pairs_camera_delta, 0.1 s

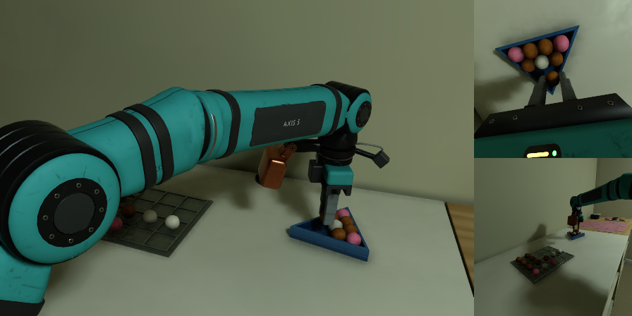R 179 112 941, -5 91 42, 4 42 -91, 26. Camera 558, 5 -91 -42

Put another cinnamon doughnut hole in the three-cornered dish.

position x=-1 y=+18 z=+9 grip=-1
